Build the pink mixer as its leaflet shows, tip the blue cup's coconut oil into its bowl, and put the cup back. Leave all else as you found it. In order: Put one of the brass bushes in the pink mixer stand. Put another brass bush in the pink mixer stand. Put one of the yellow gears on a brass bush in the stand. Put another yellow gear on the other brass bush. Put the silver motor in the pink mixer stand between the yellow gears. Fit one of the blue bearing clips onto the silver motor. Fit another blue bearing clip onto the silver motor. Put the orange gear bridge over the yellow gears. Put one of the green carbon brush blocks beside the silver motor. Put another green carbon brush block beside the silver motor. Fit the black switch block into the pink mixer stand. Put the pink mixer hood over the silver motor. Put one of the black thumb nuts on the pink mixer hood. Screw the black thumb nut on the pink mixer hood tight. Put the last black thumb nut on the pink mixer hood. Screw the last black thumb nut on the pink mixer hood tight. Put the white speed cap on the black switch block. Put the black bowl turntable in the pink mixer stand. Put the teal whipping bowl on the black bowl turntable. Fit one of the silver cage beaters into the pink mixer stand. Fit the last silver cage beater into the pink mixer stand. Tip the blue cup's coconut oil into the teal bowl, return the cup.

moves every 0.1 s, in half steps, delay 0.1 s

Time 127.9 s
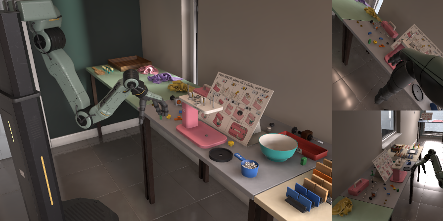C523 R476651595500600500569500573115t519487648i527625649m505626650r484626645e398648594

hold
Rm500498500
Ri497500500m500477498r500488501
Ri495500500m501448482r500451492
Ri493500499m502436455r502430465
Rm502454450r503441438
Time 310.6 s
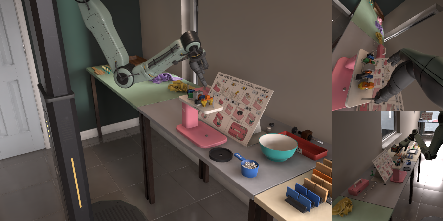C523 R540604601539591514496487599115t520487647i531625649m508626650r487548580e452594586

Rt499507501i500498501m500498500
R499498502t499510501i500495501m500494500
Rt500512501i500492501m500491500
R500498500t500511500i500491500m500489500
Rt500511500i500490499m500489500
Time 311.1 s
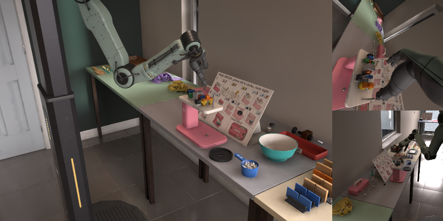C523 R540603601539591514497487599100t520499649i531618651m508618650r487548580e452594586

Rt500511500i500490499m500489500
Rt500511500i500490500m500489500
Rt500511500i500490500m500489500
Rt500511500i500489500m500489500
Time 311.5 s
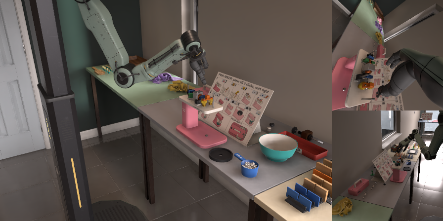C523 R540603601539591514497487599073t520513649i531605650m508604650r487548580e452594586

Rt500510500i500489500m500489500
Rt500508500i500489500m500489500
Rt500501500i500495500m500495500 B502500500
Rt500501500i500495500m500495500 B510500500
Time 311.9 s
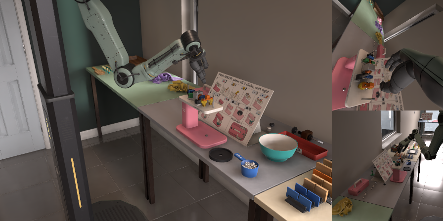C523 R540603601539591514496487599047t520524649i531591650m508590650r487548580e452594586

Ri500499500m500499500 B523500500
Rt500499500 B536500500
Rt500502500i500498500m500499500 B544500500
Rt500503500i500498500m500498500 B547500500
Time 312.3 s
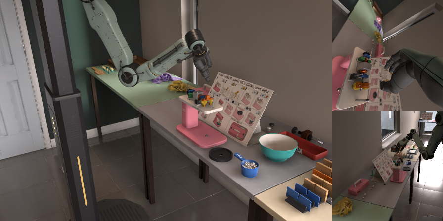C523 R553603608539591514496487599046t520524649i531588650m508588650r487548580e465594593

Rt499500500i500500501m500499500 B543500500
Rt499500500i500500501 B535500500
R491496495500500500500t499500500i500499500 B523500500
R492496497t500501500
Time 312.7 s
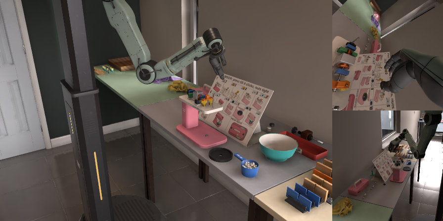C523 R567604616538591513497487599043t519525649i531587651m508587650r487548580e478594600

hold
hold
hold
hold
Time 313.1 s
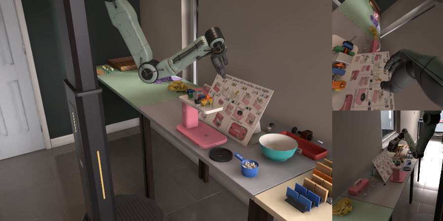C523 R566603615539591513497487599042t519525649i531586650m508587650r487548580e478594600

R506504505
R510508516499506507500
R514512531500514513500
R518514555502518517500
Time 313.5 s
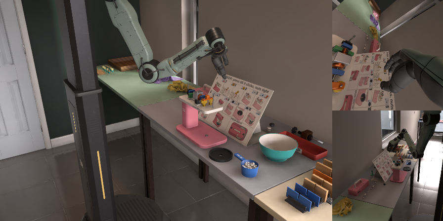C523 R568605619534593511502487599042t519525649i531586650m508587650r487548580e480594602

R517514578502522520500
R517512598501526521500
R513508612502528520500
R508506621503528515500
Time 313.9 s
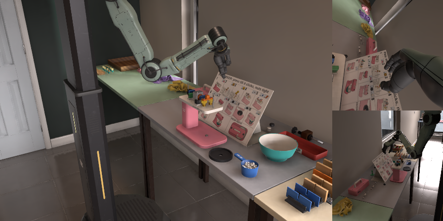C523 R571608636522597507520488597042t519526649i531586650m508587650r487548580e481594610

R504506623504530514500
R502510622503532512500
R504514621501532511500
R504522621503532510500
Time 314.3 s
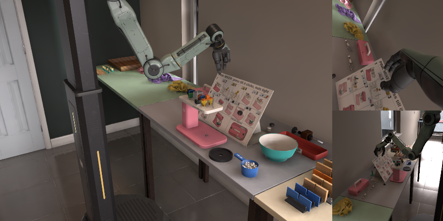C523 R572610663512599504544491589042t519526649i531586650m508587650r487548580e481594620

R502528619504532508500
R499536617502532507500
R499542614501530506500
R497550613499530504500
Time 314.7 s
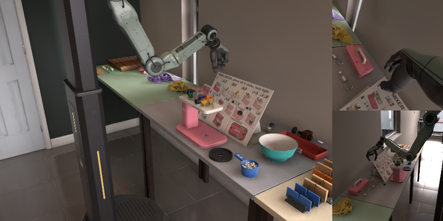C523 R572617689505600503565495576042t519526649i531586650m508587650r487548580e480592631

R497554610499532504500
R497558607500532503500
R495560606499530502500
R493560599499528502500
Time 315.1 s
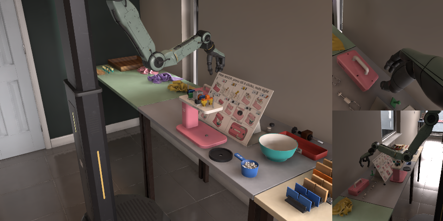C523 R571630713500600500581500558042t519526649i531586650m508587650r487548580e482588644

R492560591500528500500
R493558573501522498500
R492556558501514498500
R493548535501508498500
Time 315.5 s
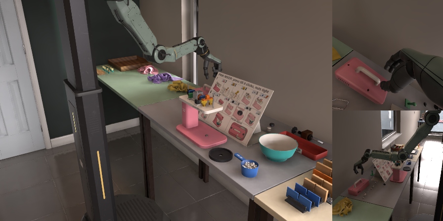C523 R569643732499600499590501543042t519526649i531586650m508587650r487548580e484582656

R496536518501504498500
R498522506
hold
hold
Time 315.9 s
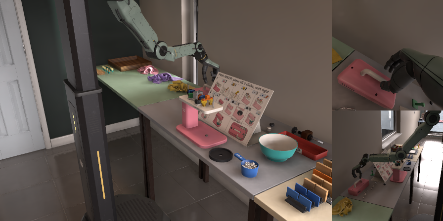C523 R569650736499600500592501540042t519526649i531586650m508587650r487548580e484580658

hold
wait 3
R503500500
hold
hold
